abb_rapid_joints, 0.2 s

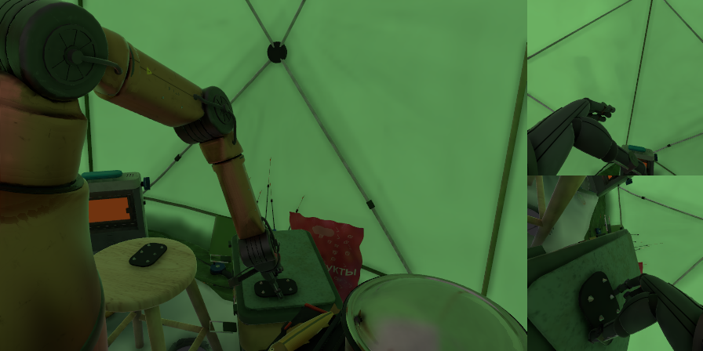R joints 59 93 -32 72 -19 -50 -8, 195 -599 399, -13 -36 -92, 93 -37 1, 44, tips 12 -1 105, 13 74 106, 5 38 53, -9 36 46. L joints -10 35 -1 130 -14 -61 40, 527 -7 952, 46 -76 -45, -87 -30 -39, 81, tips 13 10 103, 18 -89 104, 3 -89 105, -11 -90 102. Torso joints 12. Camera -533 -167 1024, 82 -45 -36, -48 -88 0
T_ROB_R: MoveAbsJ [58.6,93.2,-32.2,71.8,-19.5,-49.7,-8.0], vmax, fine, tool0;
T_ROB_R: g_MoveTo 43.9;
T_ROB_R: Set_thumb [11.8,-0.8,105.4];
T_ROB_R: Set_index [13.2,73.7,105.7];
T_ROB_R: Set_middle [5.0,37.7,52.9];
T_ROB_R: Set_ring [-8.6,36.0,46.5];
T_ROB_L: MoveAbsJ [-10.4,35.1,-1.1,130.3,-14.2,-60.6,39.5], vmax, fine, tool0;
T_ROB_L: g_MoveTo 80.6;
T_ROB_L: Set_thumb [12.6,10.3,103.3];
T_ROB_L: Set_index [17.8,-89.0,104.3];
T_ROB_L: Set_middle [3.3,-89.5,105.3];
T_ROB_L: Set_ring [-10.6,-90.1,102.1];
Set_torso [12.2];

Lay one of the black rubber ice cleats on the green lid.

T_ROB_R: MoveAbsJ [58.6,93.1,-32.2,71.9,-19.5,-49.7,-8.0], vmax, fine, tool0;
T_ROB_R: g_MoveTo 28.5;
T_ROB_R: Set_thumb [13.8,15.2,106.4];
T_ROB_R: Set_index [14.2,57.7,104.7];
T_ROB_R: Set_middle [5.0,37.8,52.8];
T_ROB_R: Set_ring [-8.6,36.1,46.4];
